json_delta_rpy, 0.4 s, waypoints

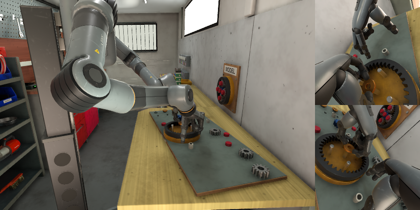R 387 -249 928, -1 0 -100, 91 42 -1, 95, tips 17 -9 123, 29 103 125, 6 102 125, -13 40 67. L 425 -121 923, 0 0 -100, -43 90 0, 13, tips 17 -25 108, 26 -66 109, 6 -44 67, -13 -41 59. Base. Camera -19 -846 1278, 38 88 -29, 92 -40 -2

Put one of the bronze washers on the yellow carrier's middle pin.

{"right": {"position": {"x": 1.1, "y": -0.2, "z": -7.4}, "grip": 0.63, "thumb": {"thumb_x": 0.1, "thumb_y": 17.3, "thumb_z": 1.1}, "index": {"index_x": -1.8, "index_y": -20.4, "index_z": 0.2}, "middle": {"middle_x": 0.0, "middle_y": -20.1, "middle_z": -0.1}, "ring": {"ring_x": 0.0, "ring_y": -0.1, "ring_z": 0.0}}, "left": {"position": {"x": -0.6, "y": 1.3, "z": -8.0}, "grip": 0.00, "thumb": {"thumb_x": 1.1, "thumb_y": -2.5, "thumb_z": -1.4}, "index": {"index_x": 0.0, "index_y": 5.1, "index_z": -2.0}, "middle": {"middle_x": 0.0, "middle_y": 0.0, "middle_z": 0.5}, "ring": {"ring_x": 0.1, "ring_y": -0.1, "ring_z": 0.0}}}
